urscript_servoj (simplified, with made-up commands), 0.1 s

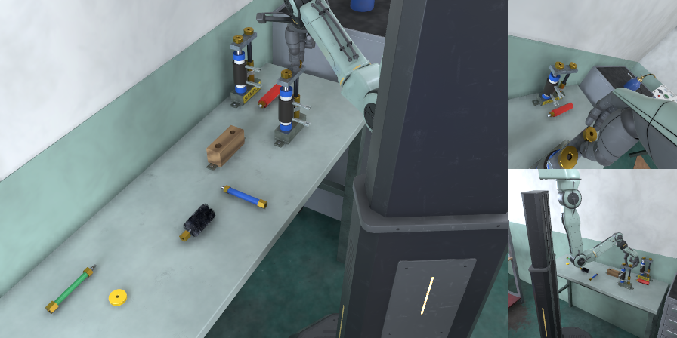R joints -29 1 114 -21 -85 33, 525 180 220, -1 0 -100, 99 -14 -1, 32, tips 19 29 149, 31 79 150, 8 80 150, -13 50 69. Torso joints 831. Base. Camera -738 289 952, 75 1 -66, -1 -100 -3
servoj([-0.5037, 0.0148, 1.9977, -0.3673, -1.4854, 0.5724])
rq_move(185)
set_thumb([0.019, 0.029, 0.149])
set_index([0.031, 0.079, 0.150])
set_middle([0.008, 0.080, 0.150])
set_ring([-0.013, 0.050, 0.069])
set_torso([0.831])
set_base([0.000, 0.000, 0.0000])

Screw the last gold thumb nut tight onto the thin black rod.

servoj([-0.4075, -0.0123, 2.0274, -0.1555, -1.3938, 0.2423])
rq_move(187)
set_thumb([0.019, 0.031, 0.148])
set_index([0.031, 0.080, 0.150])
set_middle([0.008, 0.081, 0.150])
set_ring([-0.013, 0.049, 0.076])
set_base([0.000, 0.000, -0.0003])
